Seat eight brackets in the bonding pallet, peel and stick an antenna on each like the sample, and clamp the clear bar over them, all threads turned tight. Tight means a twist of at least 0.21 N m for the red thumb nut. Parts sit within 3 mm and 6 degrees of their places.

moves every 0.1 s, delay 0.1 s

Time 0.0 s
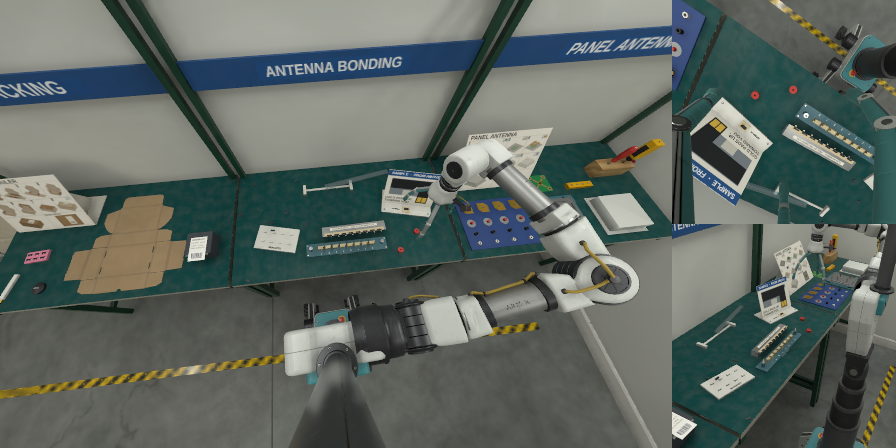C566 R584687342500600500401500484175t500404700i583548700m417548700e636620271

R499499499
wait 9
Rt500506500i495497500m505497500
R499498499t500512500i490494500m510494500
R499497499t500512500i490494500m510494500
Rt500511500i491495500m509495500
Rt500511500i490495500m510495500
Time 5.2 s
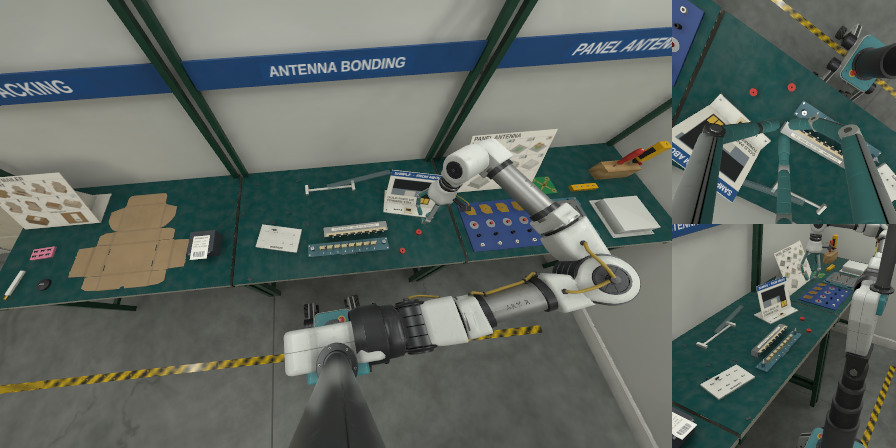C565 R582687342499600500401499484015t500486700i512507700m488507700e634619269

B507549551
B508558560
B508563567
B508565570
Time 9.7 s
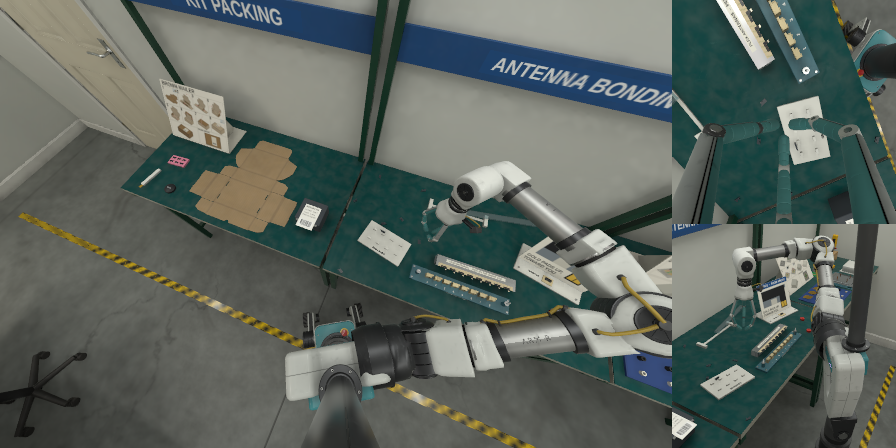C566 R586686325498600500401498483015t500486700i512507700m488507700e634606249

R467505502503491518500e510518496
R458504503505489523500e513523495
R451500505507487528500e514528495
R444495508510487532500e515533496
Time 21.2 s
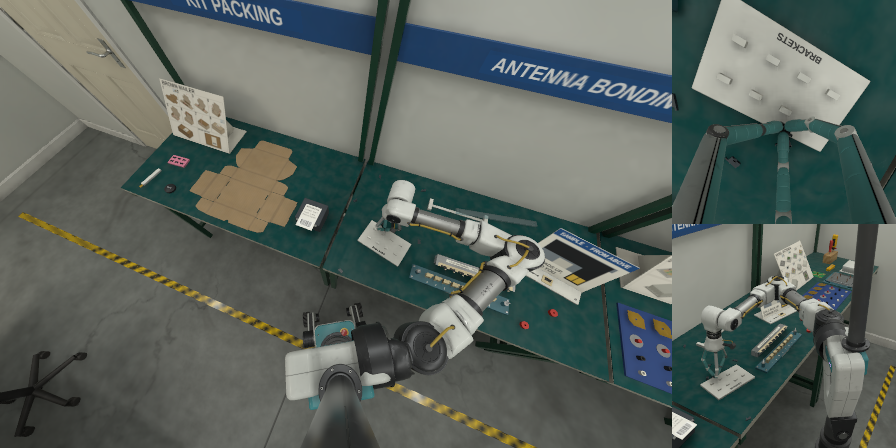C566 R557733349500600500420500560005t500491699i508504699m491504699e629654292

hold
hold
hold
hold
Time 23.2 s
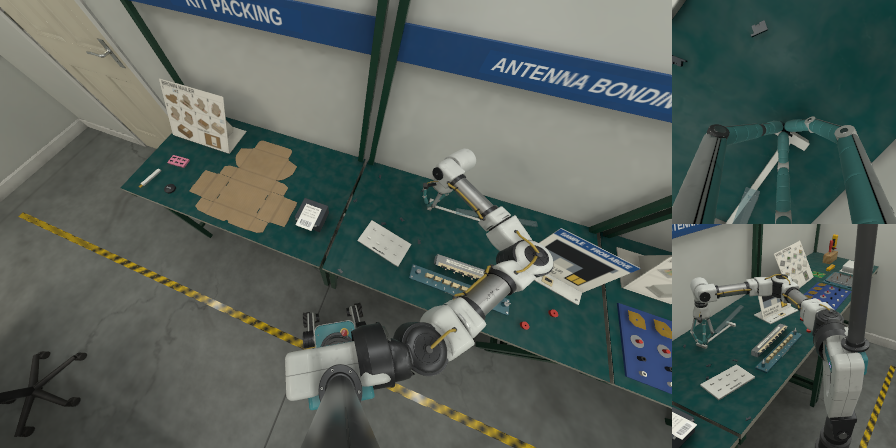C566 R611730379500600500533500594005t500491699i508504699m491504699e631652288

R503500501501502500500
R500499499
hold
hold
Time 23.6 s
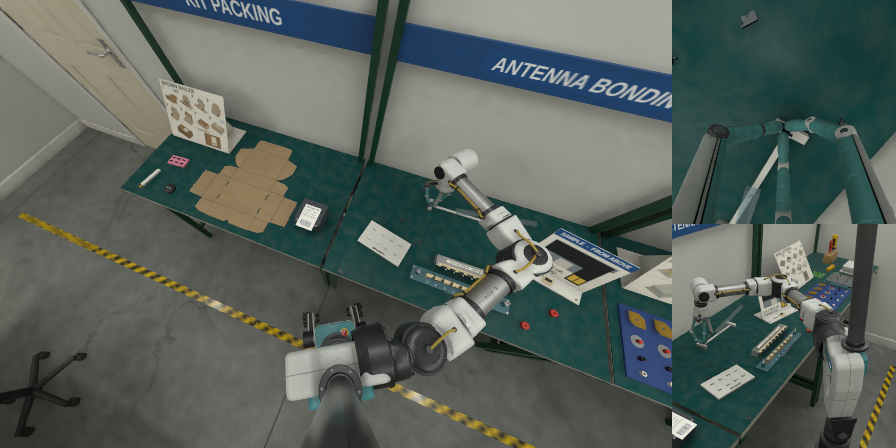C566 R613730380500600500537500593005t500491699i508504699m491504699e631652289

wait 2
R499504499500498499500
R498509498500496499500
R498511498
R498508498500497500500
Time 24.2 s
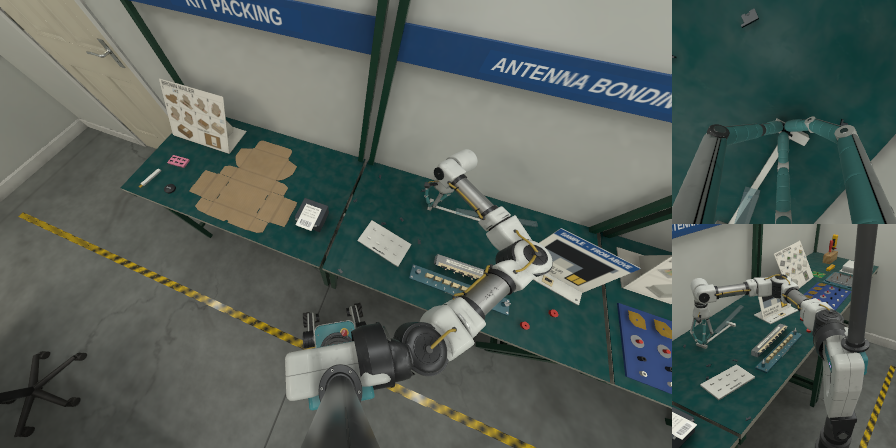C566 R613732380500600500535500594005t500491699i508504699m491504699e631653289

R499504499t500498500i500501500m501501500
Rt500494500i504503500m497503500
Rt500492501i507505501m494505501
hold
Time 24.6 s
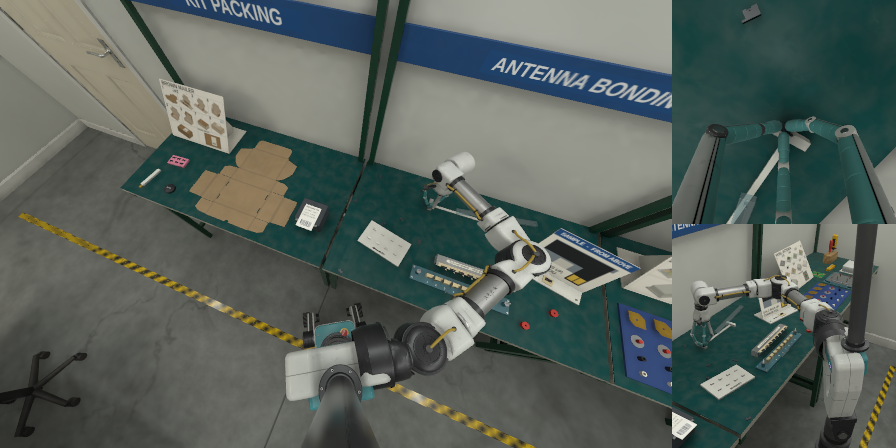C566 R612734380500600500533500594008t500489699i509505699m491505699e631653289

hold
Rt500499500
Rm499500500
R499497499t500503500i497499500m502498500
R497491499t500504499i496498499m504497499
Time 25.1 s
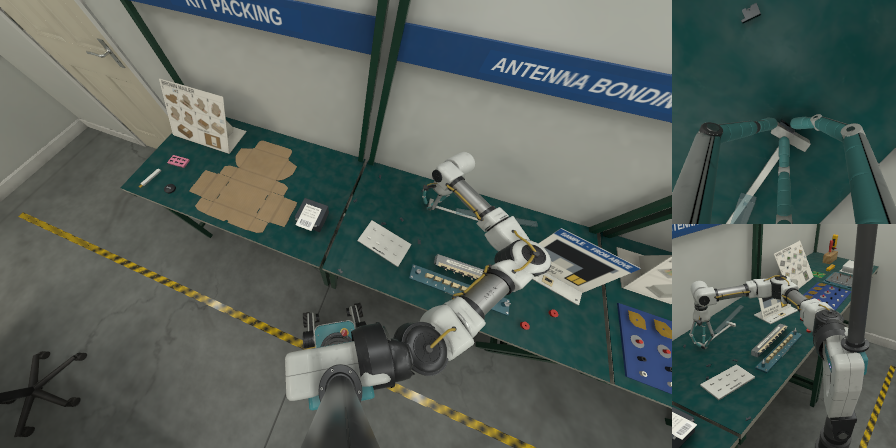C566 R612734380500600500533500595021t500483700i515508700m486509700e631653289

R495483500t500502500i498499500m502499500
R494478500
R493476501
R495482500
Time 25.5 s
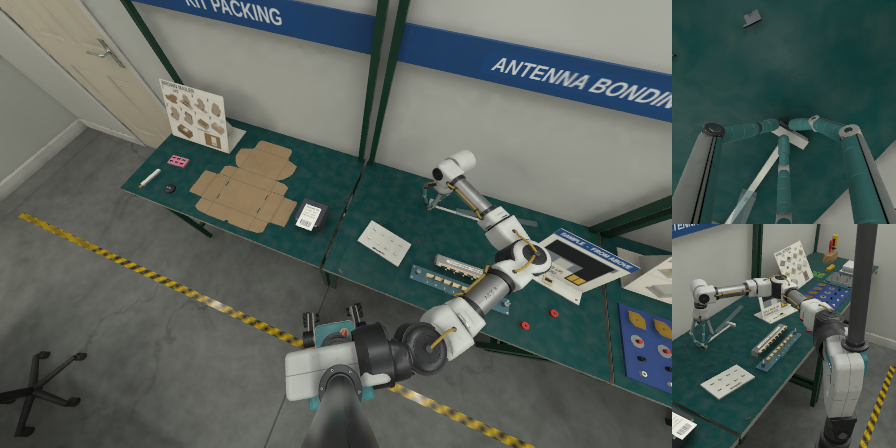C566 R612731380500600500533500595015t500486700i512507699m488507700e631653289

hold
R498495499
hold
hold
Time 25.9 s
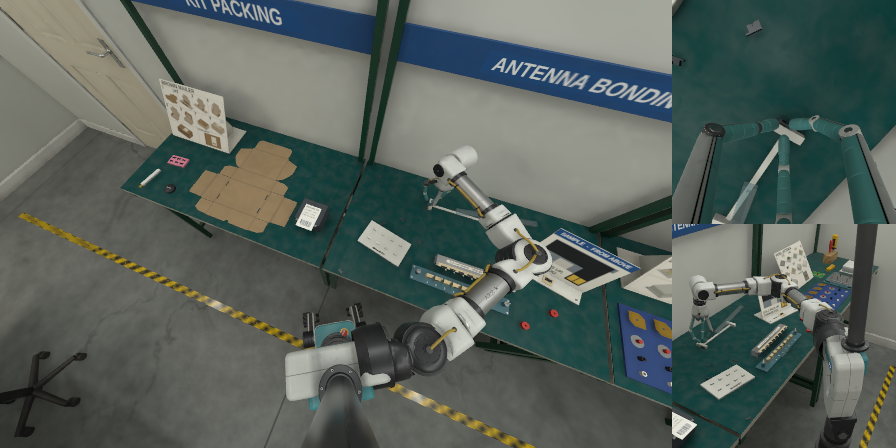C566 R611727380500600500533500595016t500486700i512507700m488507700e630652289

R501505500510501496500
R503512501519502493500
R504517500525502491500
R503516500524502492500
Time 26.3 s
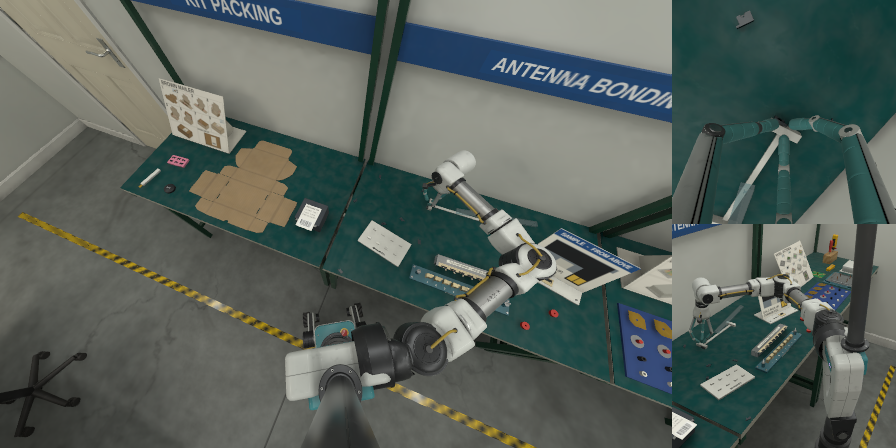C566 R612729381505599511534488593016t500486700i512507700m488507700e633653286

R500514500517501495500
R498511500510500497500
R498508499
R499505499
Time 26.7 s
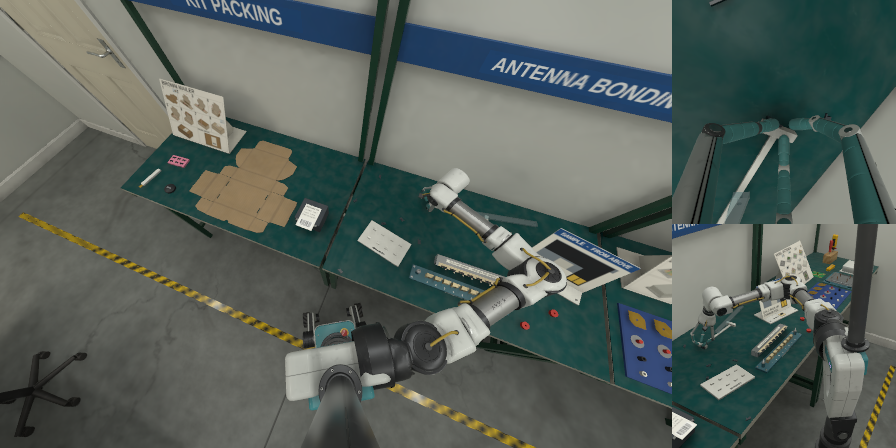C566 R612734383511595528533470589016t500486700i512507700m488507700e637655277

hold
hold
hold
hold
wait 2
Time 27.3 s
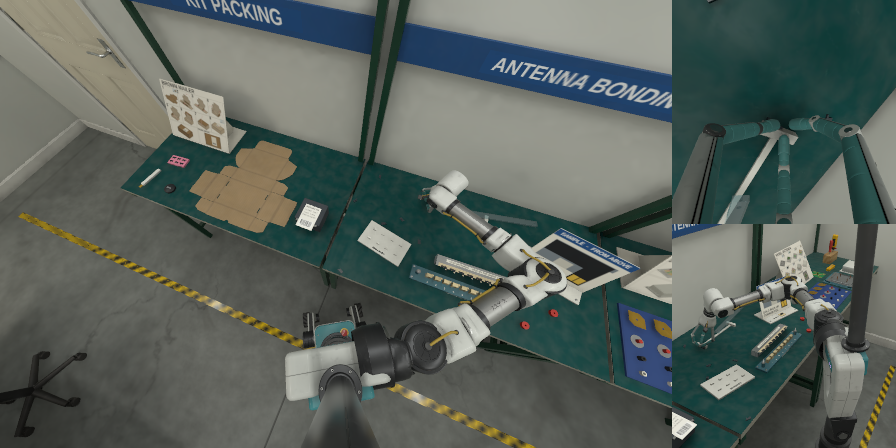C566 R613735384511595529533469589015t500487699i512507700m488507700e638655277

R497499500
R496499501
R494499501t500498501
R493499501
Rt500497501
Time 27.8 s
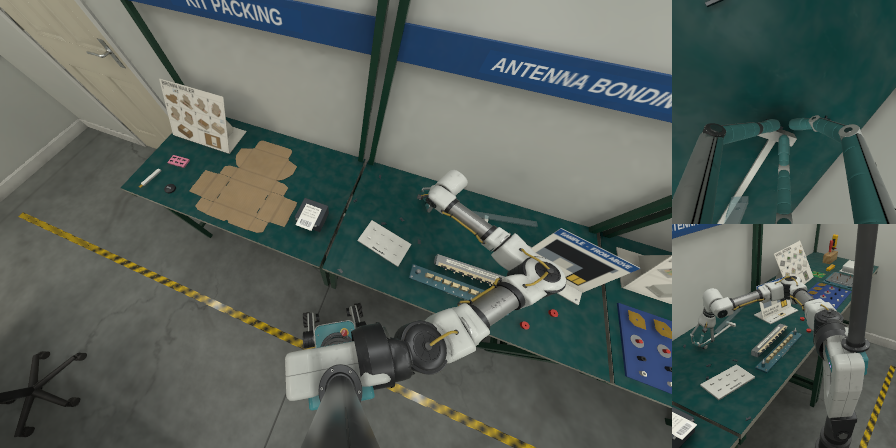C566 R612735384511595529533469589015t500487699i512507700m488507700e638656277

hold
hold
R499499499
Rt500501500
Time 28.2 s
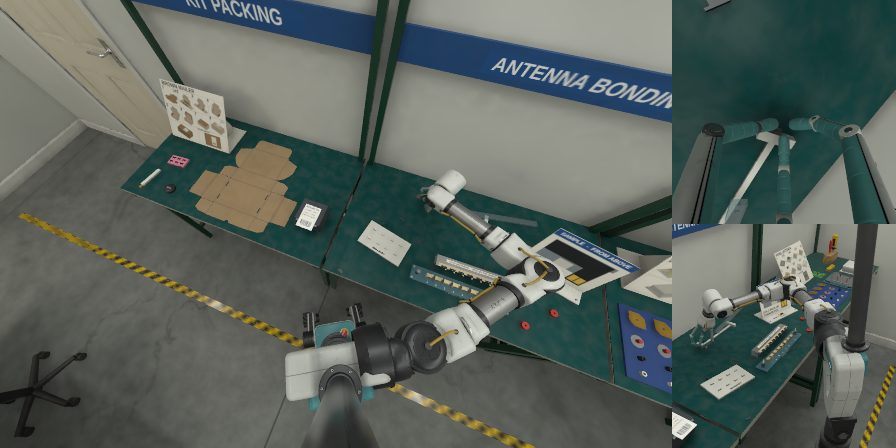C566 R611735384511595529533469589016t500484700i512507700m488507700e637656278

hold
hold
hold
R498497500
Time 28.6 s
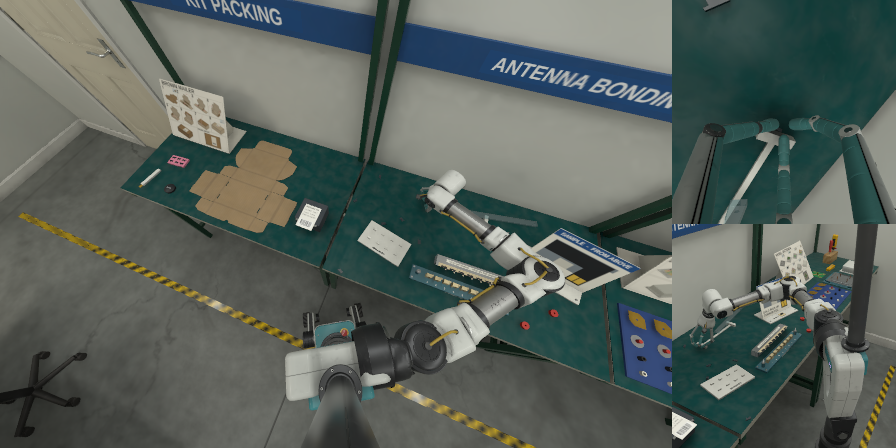C566 R611735384511595529533469589016t500486700i512507700m488507700e637656278

R496496500
R496493500500496500500
R497491500500491500500
R499490499500483500500
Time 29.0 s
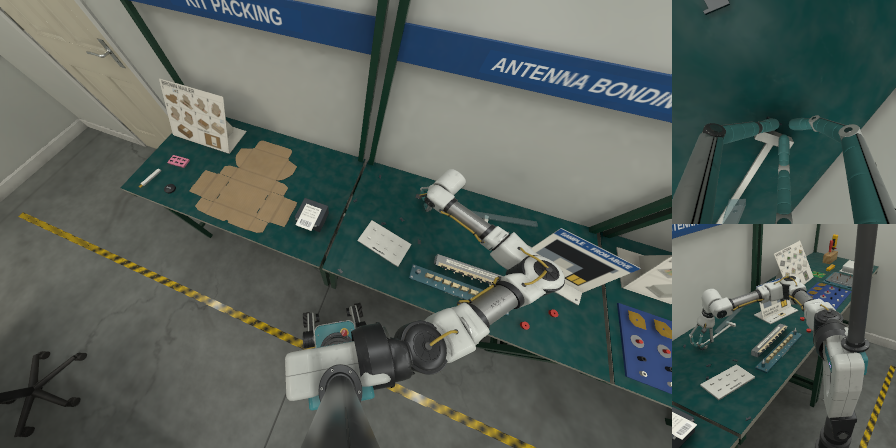C566 R610734384511595529532469590016t500486700i512507700m488507700e637656278

R500491498499476500500
R501493498500470500500
R501493498500469500500
R501495499501477500500
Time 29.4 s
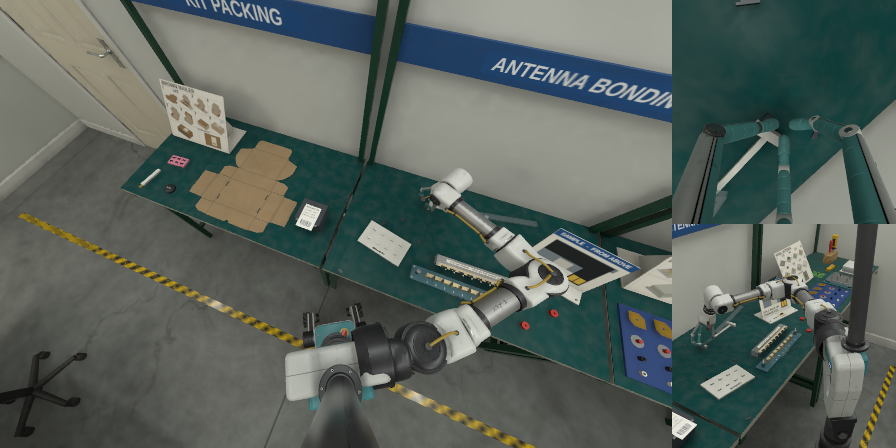C566 R610732384503595530508469595016t500486700i512507700m488507700e638655276

R500496499
hold
R499498499500498500500
hold
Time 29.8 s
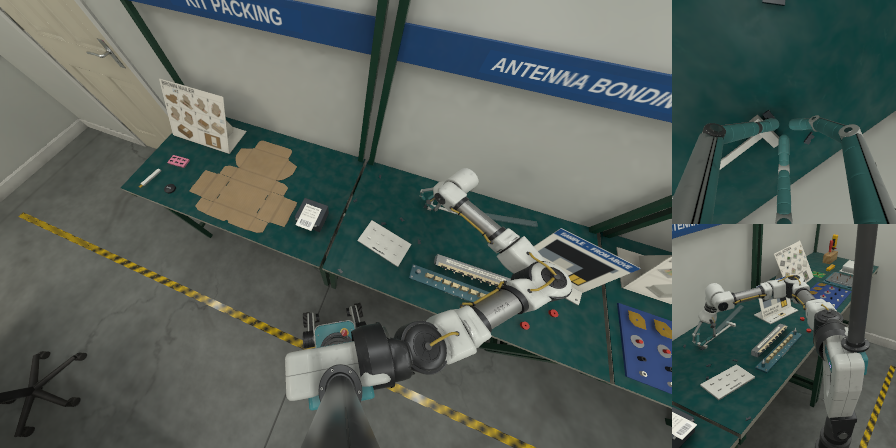C566 R610731384498595531493469595016t500486700i512507700m488507700e639655274

hold
hold
R499505498500502500500
R500510498500505500500
R500513498500505500500
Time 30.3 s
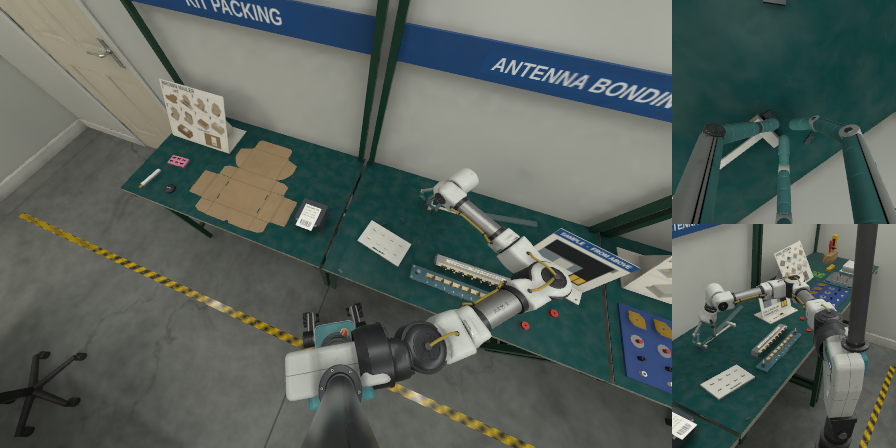C566 R610732384498595531494469595016t500486700i512507700m488507700e639655274

R500511498500504500500
R499507499
R497504499e499499502
R494502501e498497505
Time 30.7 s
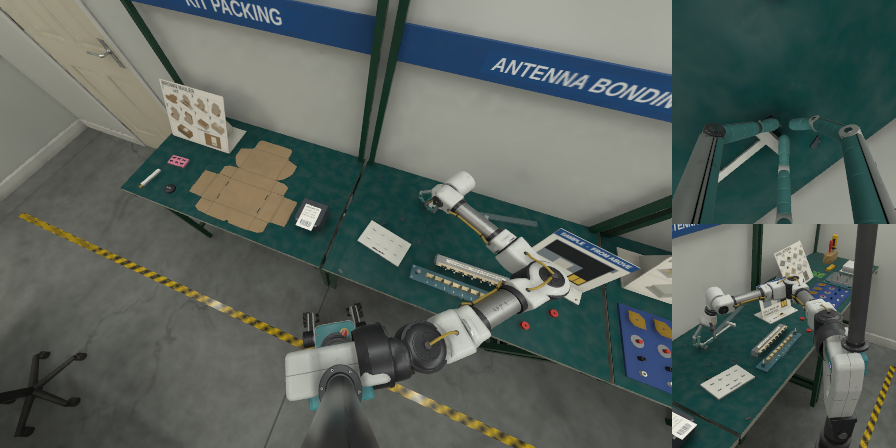C566 R610736384499595531498469595016t500486700i512507700m488507700e639656274

R492500502
R490498502
R490498502
R492495501
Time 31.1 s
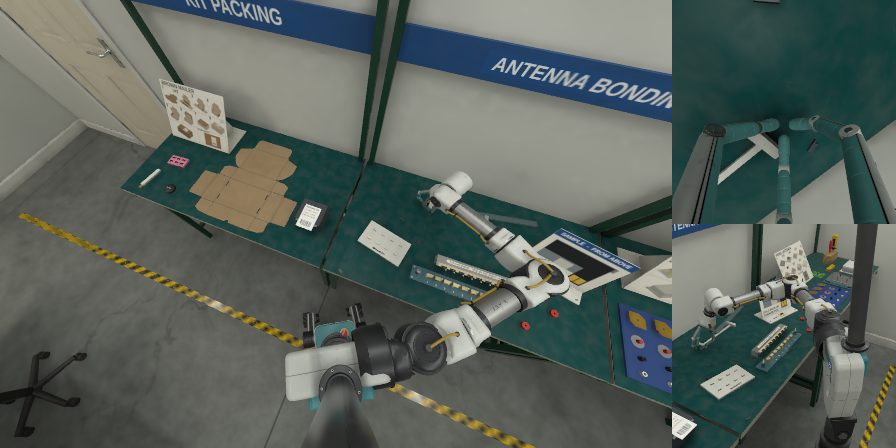C566 R608736385499595531498469595016t500486700i512507700m488507700e638655275

R494491501
R496485500
R498481500
R499483499
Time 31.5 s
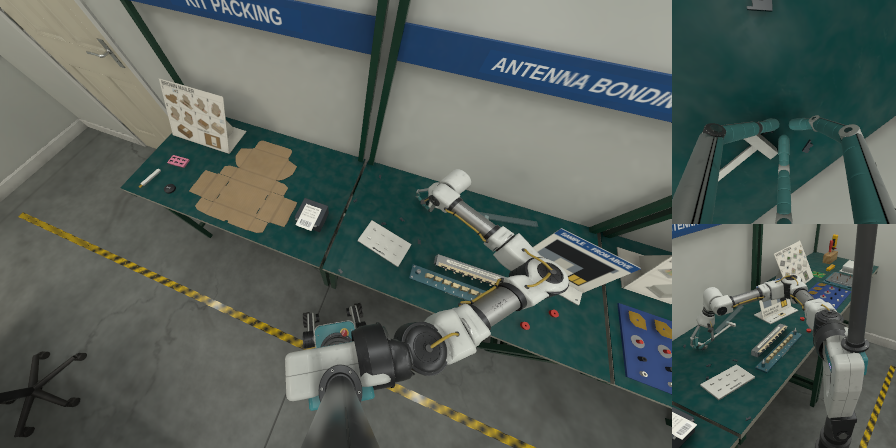C566 R606734385499595531498469595016t500486700i512507700m488507700e638654276

hold
hold
hold
hold
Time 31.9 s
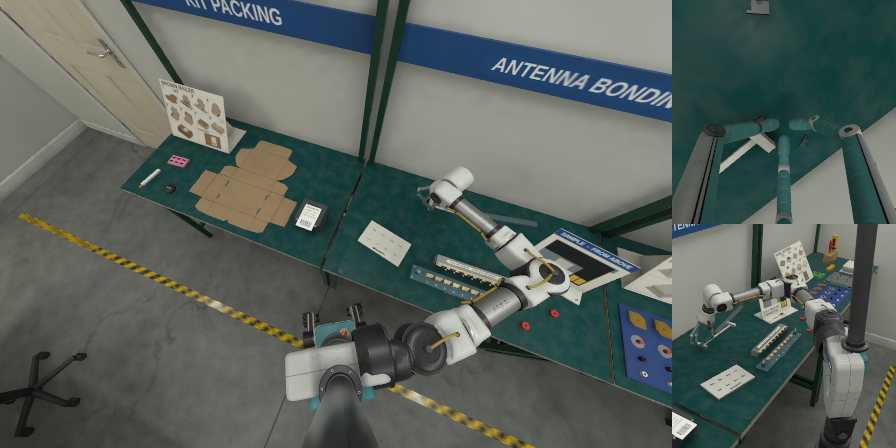C566 R606730385499595531498469595016t500486700i512507700m488507700e638654276

R502495500491506496500t500498500i502501500m498501500
R505491501482511493500t500492500i507504500m493504500
R506487503474516489500t500487500i511506500m489506500
R507485503471518487500t500489500i510506500m490506500
R507484502470518485500
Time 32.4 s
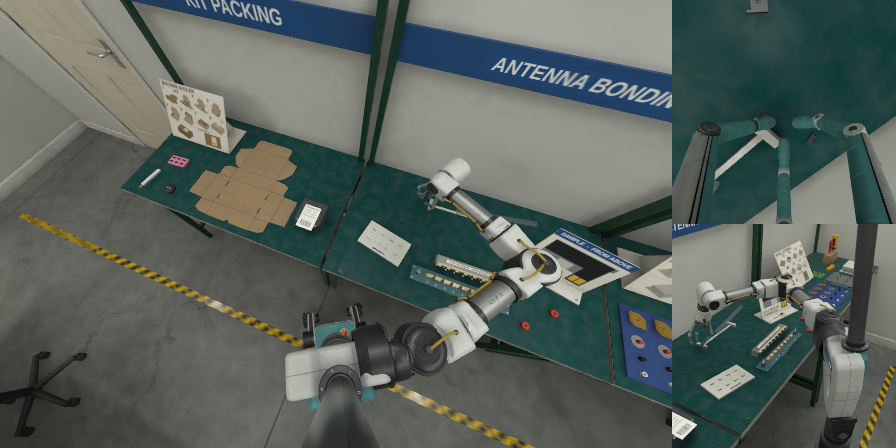C566 R608729385506598517505483598031t500477700i519511700m481511700e633653285

R508485502471518483500m497502500
R507486502472518482500
R507488501473517481500
R506494500477515482500
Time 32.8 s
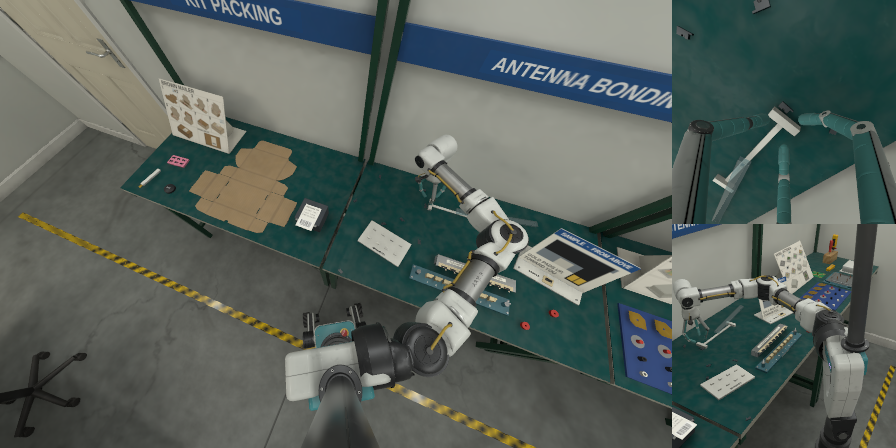C566 R612725384522596483524512596044t500472700i525515700m475515700e616651306

R505501499482512485500
R503507498489508489500
R502509498494504494500
R500510498
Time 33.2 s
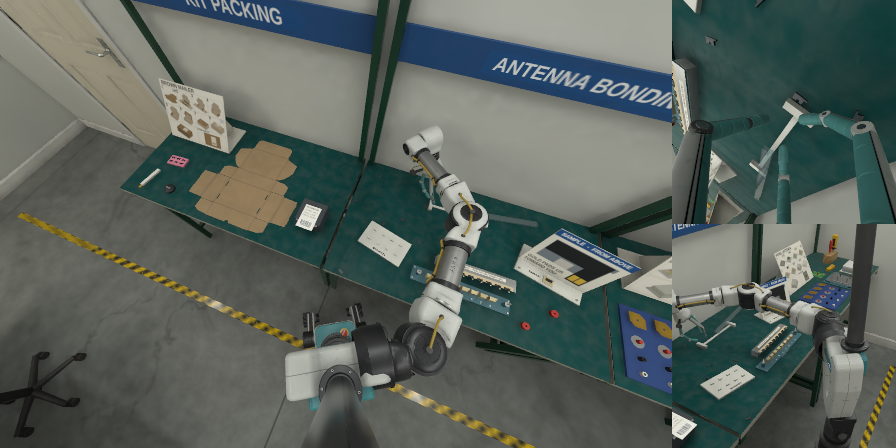C566 R615724382533585458541527587045t500472700i525515700m475515700e597653319

R500509498
R499507498
Re493502503
hold
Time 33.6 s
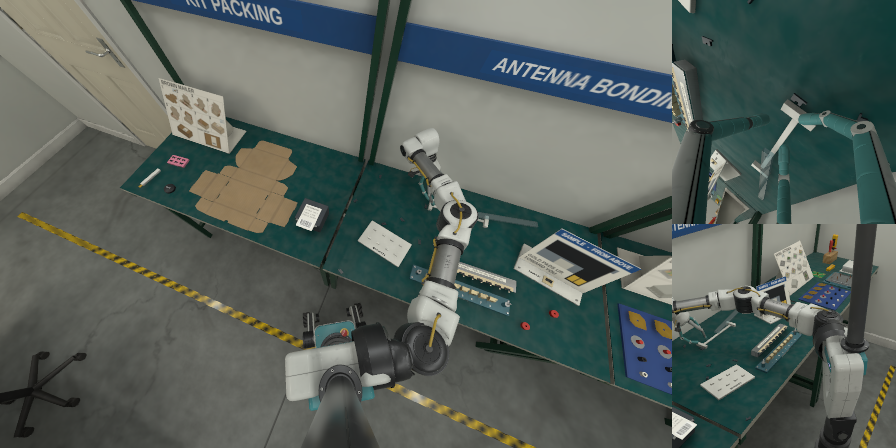C566 R616727382535583456542528586045t500472700i525515700m475515700e594656321

hold
hold
hold
R500506496
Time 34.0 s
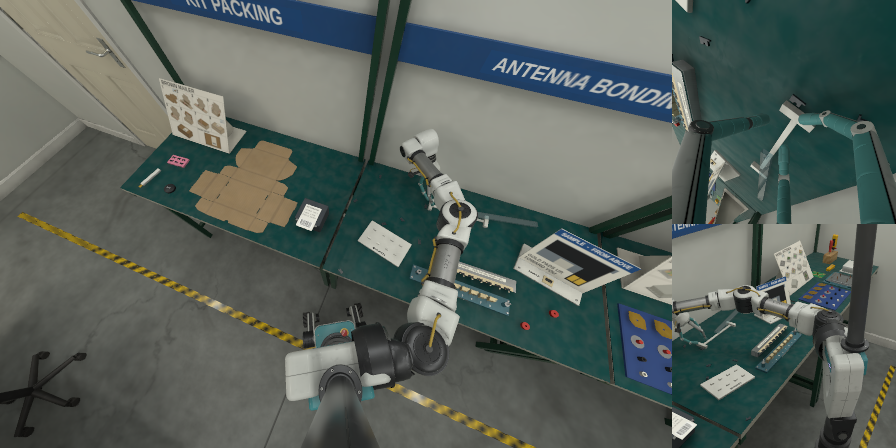C566 R616728383535583456542528586045t500472700i525515700m475515700e593655322

R501513494
R501517494
R500516495
R497510491
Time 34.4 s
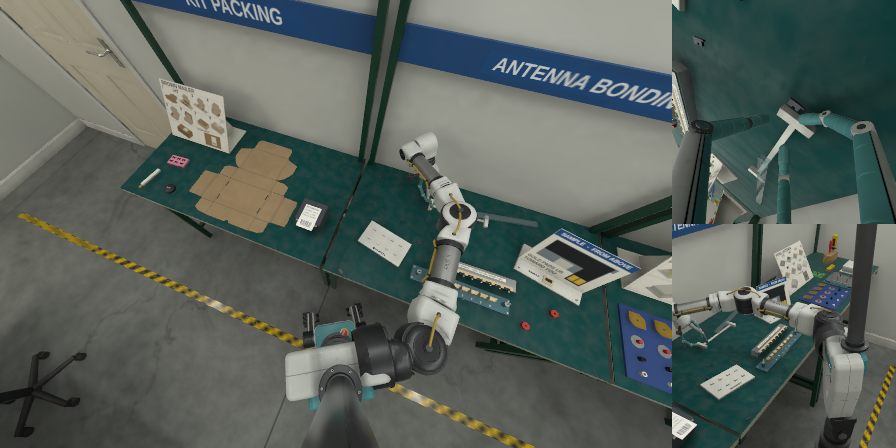C566 R616732382535583456542528586045t500472700i525515700m475515700e594657321

R495504486
R493500480
R492499479
R493498484
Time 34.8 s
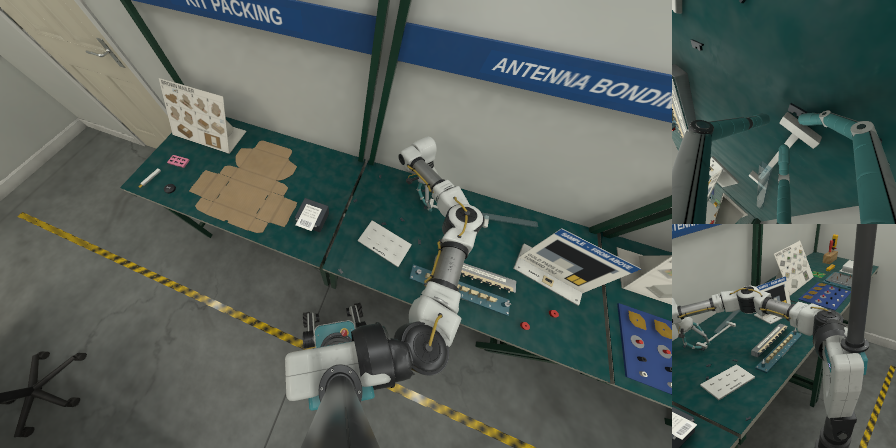C566 R615734378535583456542528586045t500472700i525515700m475515700e598657319

R496498490500500500500
hold
hold
hold
